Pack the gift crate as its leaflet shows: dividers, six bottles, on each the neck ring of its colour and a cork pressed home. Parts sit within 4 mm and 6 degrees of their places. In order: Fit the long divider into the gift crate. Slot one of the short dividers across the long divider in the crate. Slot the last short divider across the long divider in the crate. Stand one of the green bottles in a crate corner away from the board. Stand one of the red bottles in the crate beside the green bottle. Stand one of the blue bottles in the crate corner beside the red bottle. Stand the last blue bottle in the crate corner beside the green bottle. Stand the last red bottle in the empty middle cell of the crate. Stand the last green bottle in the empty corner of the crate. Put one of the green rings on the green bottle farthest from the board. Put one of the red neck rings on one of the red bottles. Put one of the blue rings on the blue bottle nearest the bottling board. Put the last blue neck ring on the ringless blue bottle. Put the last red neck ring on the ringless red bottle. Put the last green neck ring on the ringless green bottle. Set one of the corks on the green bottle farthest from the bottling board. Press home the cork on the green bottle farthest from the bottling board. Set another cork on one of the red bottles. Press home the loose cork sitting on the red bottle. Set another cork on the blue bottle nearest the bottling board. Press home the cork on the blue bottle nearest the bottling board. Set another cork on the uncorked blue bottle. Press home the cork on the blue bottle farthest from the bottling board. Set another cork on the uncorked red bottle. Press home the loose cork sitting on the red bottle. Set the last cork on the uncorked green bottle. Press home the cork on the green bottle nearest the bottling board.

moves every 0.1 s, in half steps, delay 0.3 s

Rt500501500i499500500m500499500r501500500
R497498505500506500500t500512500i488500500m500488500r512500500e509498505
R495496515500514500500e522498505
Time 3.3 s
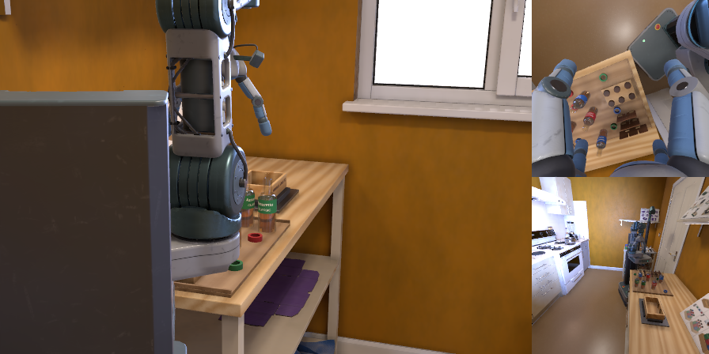C514 R477550551500600500401500488160t500407658i593500658m500593658r407500658e475493484

R492496521500520500500t500511499i489500499m500489499r511500499e524498497
R490494520500520500500t500511499i490500499m500490499r510500499e515500492
R487490516502516501500t500512500i489500500m500489500r511500500
R488488514502514501500t500512500i488500500m500488500r512500500
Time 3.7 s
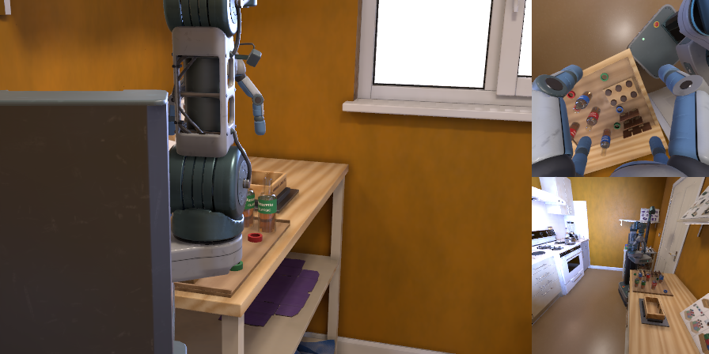C514 R477550552500600499400500493148t500417658i584500658m500584658r416500658e477493484

R491490518502514501500t500513500i488500500m500488500r512500500
R491492522500516500500t500512500i488500500m500488500r512500500
R481488537500524500500t500512500i488500500m500488500r512500500
R473484553500534500500t500512500i488500500m500488500r512500500
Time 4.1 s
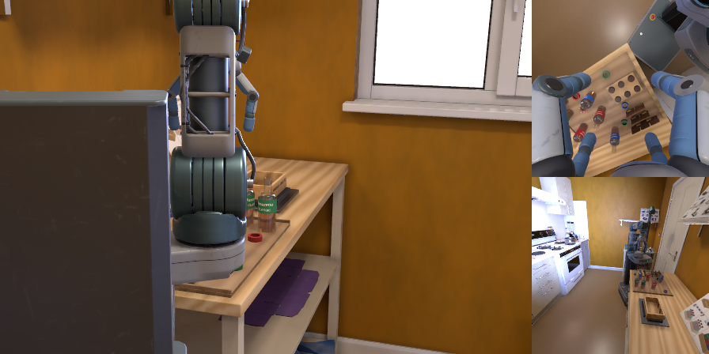C514 R474548556500600500400500507118t500433657i570500658m500570658r430500658e479493485

R468482562500538500500t500512500i488500500m500488500r512500500
R470482559500538500500t500512500i488500500m500488500r512500500
R474484552500540500500t500512500i488500500m500488500r512500500
R478488543500538500500t500512500i488500500m500488500r512500500
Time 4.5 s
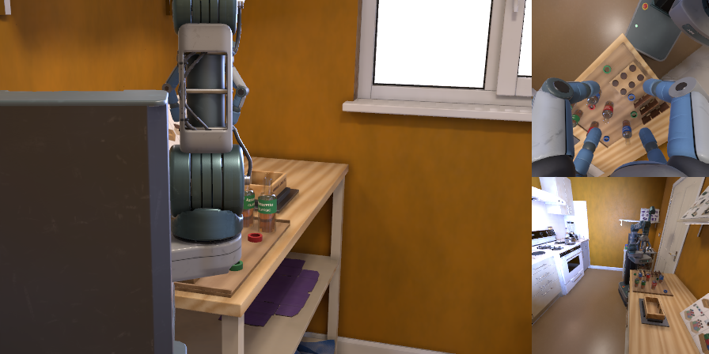C514 R470545565500600500404500527088t500449657i555500658m500555658r445500658e477493493

R484490532502534501500t500512500i487500500m500487500r513500500
R489494521502528501500t500512500i487500500m500487500r513500500
R496496512501518498500t500505500i487500500m500487500r513500500
Rt500505500i493500500m500493500r507500500
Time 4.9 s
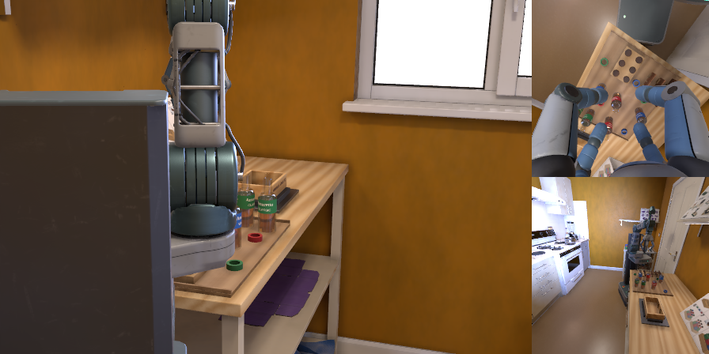C514 R464542575500600499415500553058t500464658i541500658m500541658r459500658e473494505

Rt500504500i494500500m500494500r506500500
Rt500504499i494500498m500494498r506500498
Rt500501500i497500500m500497500r503500500
B500500497
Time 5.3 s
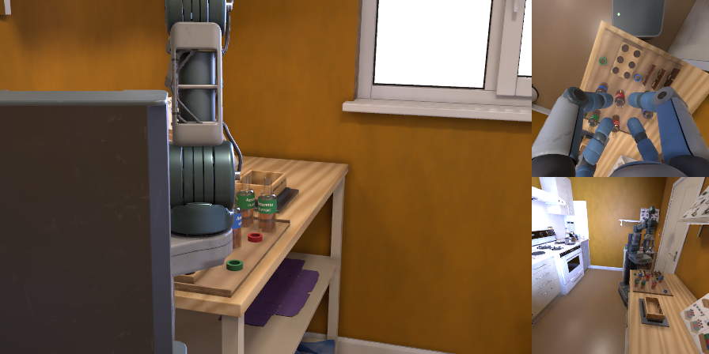C514 R464541578500600500421501562036t500473658i528500658m500528658r472500658e472494509

B499500492
B498500485
B498500479
B497500473
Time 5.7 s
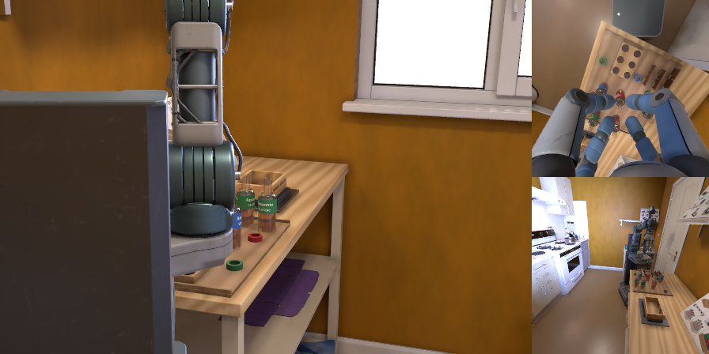C514 R464541578500600500421501562031t500475657i525500658m500525658r475500658e472494508

R500500500 B497500468
B496500463
B495500457
R501500498 B495500452
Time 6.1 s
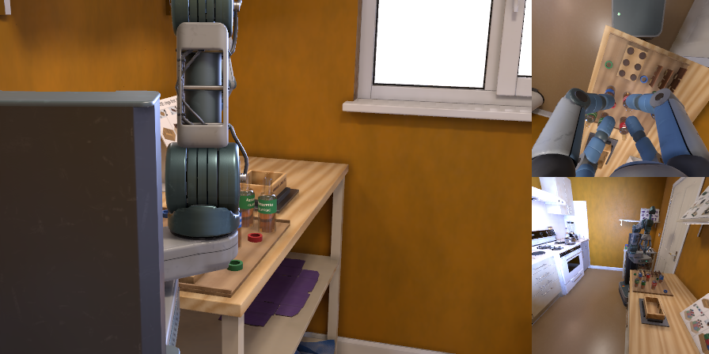C514 R473542575500600500426501567031t500475658i525500658m500525658r475500658e475494505

B495500447
R502500501 B494500443
B493500438
B493500434
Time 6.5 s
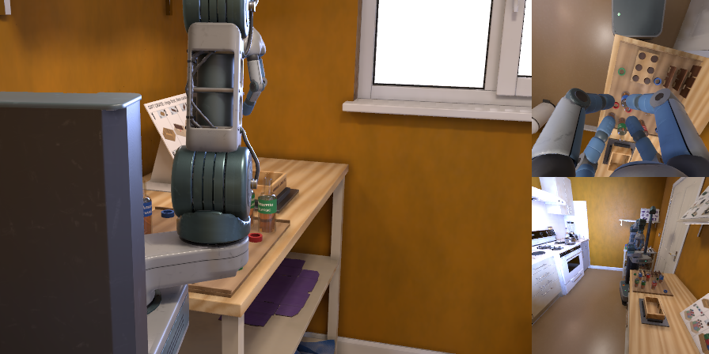C514 R488541567500600500436500577031t500475658i525500658m500525658r475500658e481494499

B492501430
R500500500 B492501427
B492501424
B492501422
